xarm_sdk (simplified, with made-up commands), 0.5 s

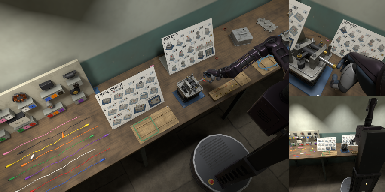R 467 -1 157, 0 34 -94, 100 0 0, 9, tips 15 24 90, 15 55 91, 6 36 62, -8 34 55, -18 33 50. Base. Camera -44 699 1407, 44 -20 -88, -49 -87 -5
arm.set_servo_cartesian([466.8, -1.0, 157.4, -179.9, -20.0, 89.9])
arm.set_gripper_position(94)
arm.move_thumb(14.6, 24.2, 90.5)
arm.move_index(14.6, 55.2, 91.2)
arm.move_middle(5.6, 36.4, 62.3)
arm.move_ring(-8.0, 34.1, 55.3)
arm.move_little(-17.7, 32.8, 49.9)
base.move(0.0, 0.0, 0.0)

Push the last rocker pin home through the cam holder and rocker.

arm.set_servo_cartesian([465.1, 35.3, 156.5, -179.8, -19.9, 89.9])
arm.set_gripper_position(91)
arm.move_index(14.6, 54.7, 91.6)
arm.move_middle(5.5, 36.4, 61.8)
arm.move_little(-18.0, 33.4, 49.2)
base.move(0.2, 0.1, 0.0)
